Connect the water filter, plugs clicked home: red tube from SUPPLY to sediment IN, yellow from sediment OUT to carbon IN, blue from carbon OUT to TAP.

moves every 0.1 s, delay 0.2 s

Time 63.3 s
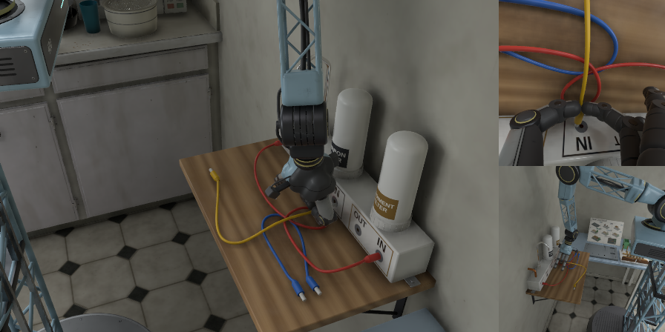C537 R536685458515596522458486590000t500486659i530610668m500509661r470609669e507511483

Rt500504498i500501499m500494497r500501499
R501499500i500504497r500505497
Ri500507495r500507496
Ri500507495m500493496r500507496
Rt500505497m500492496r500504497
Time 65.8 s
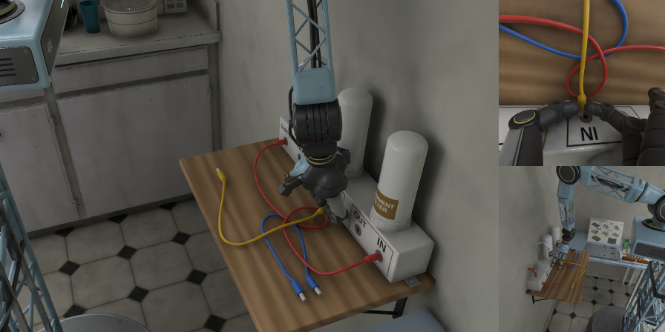C537 R542685460516596522458487590006t500484660i530616664m500513663r470617663e507510482

R489501496t500511493i500495504r500495503
R492501497t500512493i500494504m500482489r500494504
R496501498i500494504m500481489r500493505
Rt500513492m500480488r500494504
Ri500495503r500495503
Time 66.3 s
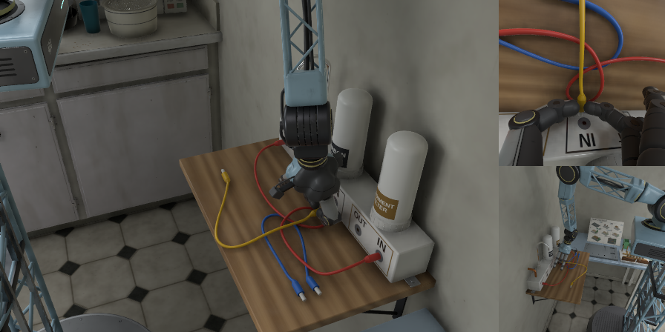C537 R538685458516596522458487590006t500484660i530609669m500513663r470610668e507511482

Rm500479487
Rt500514491i500496502m500478486r500496502
Ri500496502m500477486r500496502
Rt500515490i500496502m500477485r500495502
Ri500495502m500476484r500496502
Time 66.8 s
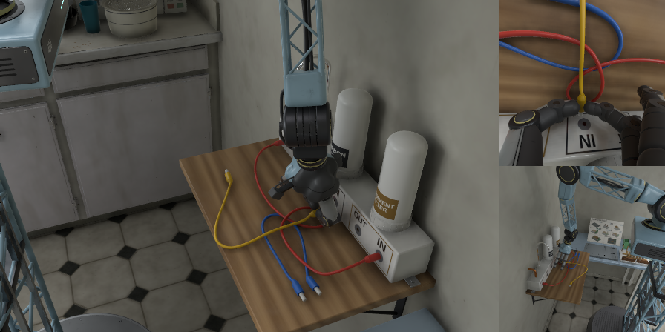C537 R538685458516596522458487590006t500484660i530603672m500513663r470603672e507511482

Rt500516490i500496502m500475484r500496502
Ri500496502r500497502
hold
hold
R502498503i500498501r500498501
R504495505500499500500
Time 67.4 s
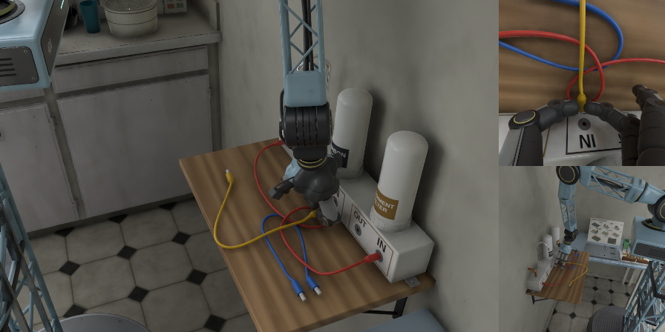C537 R538685458516596522458487590006t500484660i530596676m500513663r470597676e507511482

R505494507500498500500e497494504
R505495506500498500500e498496503
R503497504e499498501
R502498502e500500499
hold
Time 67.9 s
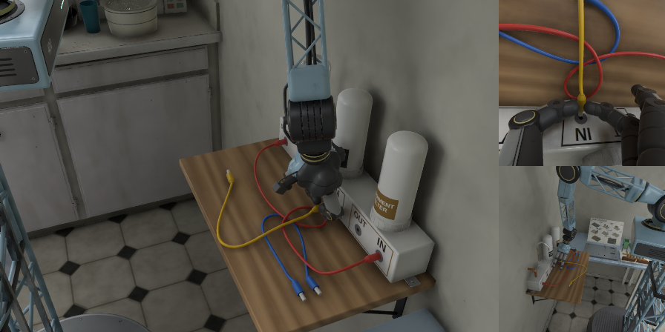C537 R540683461516596522456487589006t500484661i530595676m500513663r470595676e507509483

hold
hold
R502500501
R504500502
R506500503
R505501503
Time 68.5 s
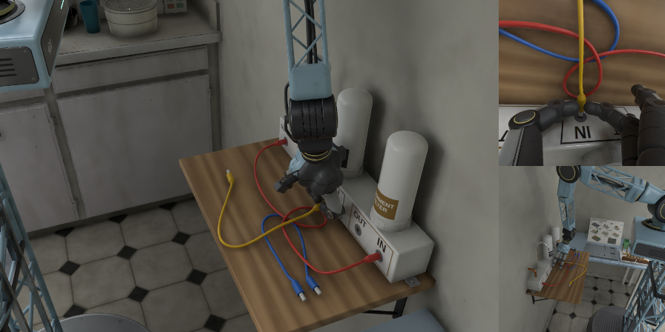C537 R540683461516596522456487589006t500484661i530595676m500513663r470595676e506509483

R505501503t500517488m500474482
R506500503t500520487m500470479
Rt500522484m500467475
R506499503500501500500t500524482m500464471
Rm500463470
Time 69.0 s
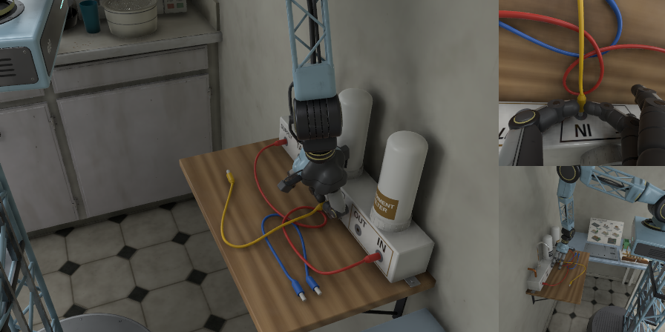C537 R542684462515596523455486588006t500484660i530595676m500513663r470596676e507509482

R505499503t500525481i500501499r500501499
Ri500502499m500462469r500502499
Rt500526480m500462468
Ri500502499m500461468
R504499503500502500500
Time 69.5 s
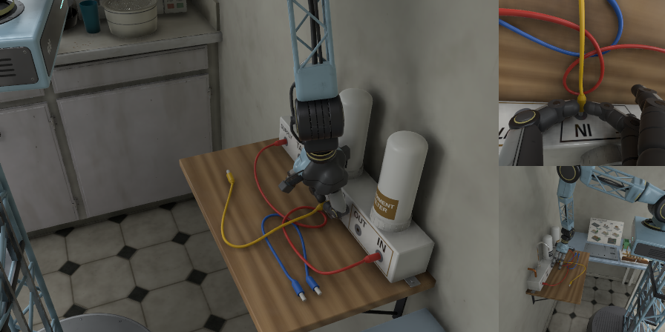C537 R542684462515596523455486588006t500484661i530596676m500513663r470596676e507509482

R502499502499502501500t500527479m500460466r500501499
R500499501499502502500
R499500500499502502500t500527478i500499501m500459465
R499500500499502502500t500528477m500459464r500501500
R501500501
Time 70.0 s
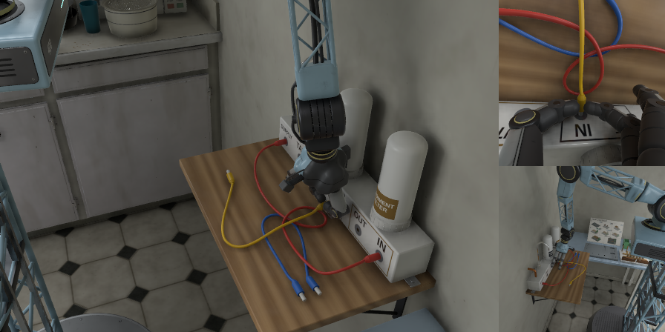C537 R542683462514597522455486588006t500484661i530597675m500513663r470596676e507509482

Ri500498501m500458463r500499501
R503500502
R505500502
R506500503
hold
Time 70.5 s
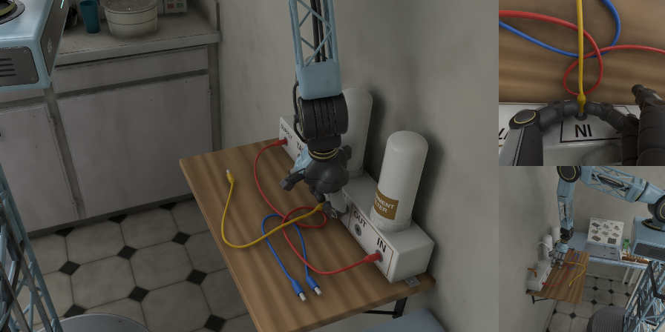C537 R542683462512597522455486588006t500484661i530596676m500513663r470596676e507508481

R505500503
hold
hold
R503500503500505500500t500526479i500498501m500462469r500497501e498501506
R502501503500507500500t500523482i500497501m500466474r500496502e498500505
R502501503500509500500t500520485i500496501m500470479r500495502
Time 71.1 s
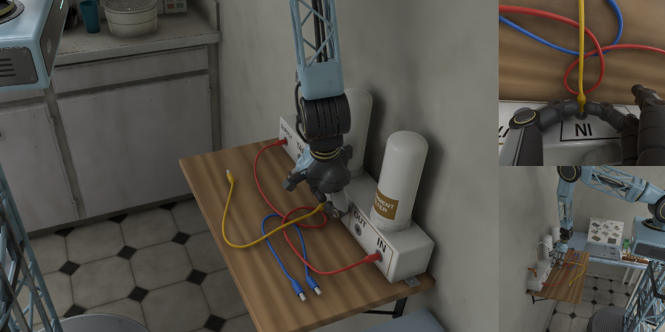C537 R543683462512597522454486587006t500484661i530596676m500513663r470597676e507508481

R502501504500510500500t500517488m500475484r500494502
R505501504t500514490m500479487r500495502
R507501505499507501500t500513491i500501500m500480488r500496502
Rt500512492i500502499m500481489r500498501
R509501505i500502499m500482489
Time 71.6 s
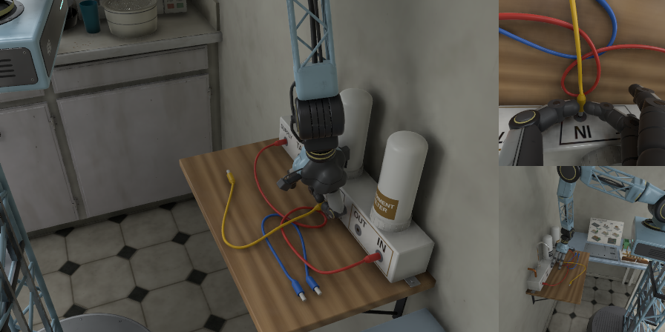C537 R541684462513597522458485590006t500484661i530591677m500513663r470596676e507509482

Rt500511493i500502499m500483490
R508500505499507500500
Rm500484490
Rt500510493r500498501
hold
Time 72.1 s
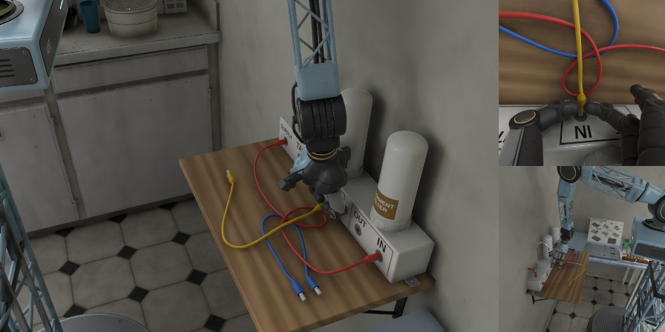C537 R542684462513597522457485589006t500484661i530594676m500513663r470597675e507509481

R504500504499506500500t500516489i500505498m500475483r500503499
R498499502498504498500t500524482i500507497m500464471r500504498e495499513
R492499504498503497500t500528477i500504498m500459463r500502499
R486499509497502497500i500499500r500499500
R484500516498501498500t500528478i500496502m500460465r500497502
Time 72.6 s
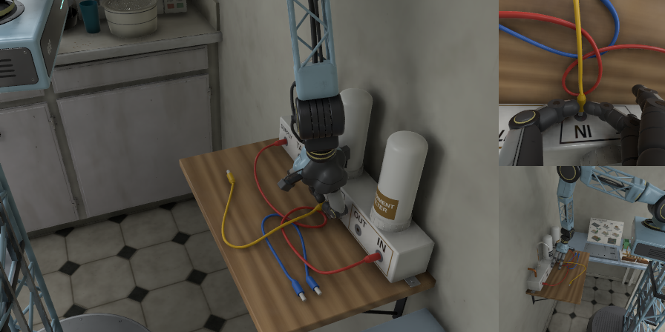C537 R541684462514597522457486589006t500484661i530598675m500513663r470597675e506509483

R485499526t500525481i500493503m500464471r500493503e487498527
R487501533t500522483i500491504m500468476r500491504
R488502534t500519486i500491504m500473481r500492503
R491505528t500517488i500496502m500476484r500496501
R495508519i500501499r500501500
